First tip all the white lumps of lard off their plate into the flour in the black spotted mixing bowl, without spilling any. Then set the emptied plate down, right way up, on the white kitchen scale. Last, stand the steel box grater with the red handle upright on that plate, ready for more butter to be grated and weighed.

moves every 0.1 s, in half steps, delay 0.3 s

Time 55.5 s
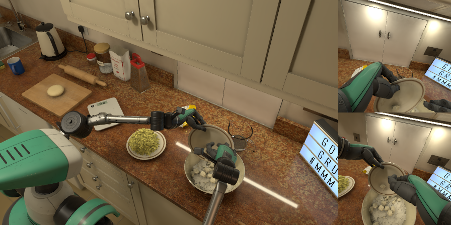C545 R533716407470589536555485582014t551583584i522613621m504611625r487614619l466617592e499730314 L528711443574565483471507404000t515462624i521449626m506449625r488451621l473452608e402698438

Rt499500500 L499498499
hold
Rt499500499
Rt499500500
Rt500500501
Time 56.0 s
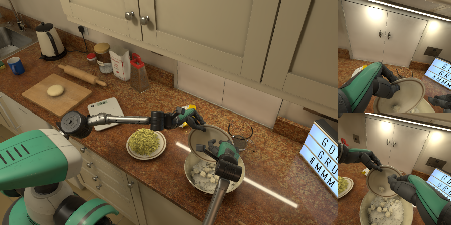C545 R534713407471589536555485582015t552582584i522613621m504611625r487614619l466617592e500731318 L528711443574565483471507404000t515462624i521449626m506449625r488451621l473452608e402698438

Rt500500501
hold
hold
hold
hold
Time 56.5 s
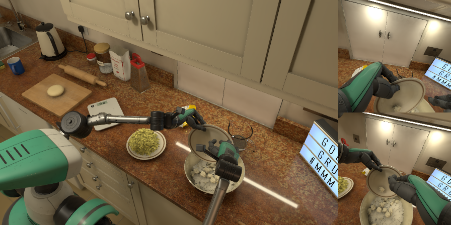C545 R534713407471589536555484582015t551583585i522613621m504611625r487614619l466617592e500731318 L528711443574565482471507404000t515462624i521449626m506449625r488451621l473452608e402698438

R497500500t501500499 Lt507461478i498523488m499511494
R489508505
R477520514499498501500
R461536526496498501500 Li498522488m497513492
R449550536494496503500
R443556539494496503500 Lm498512493
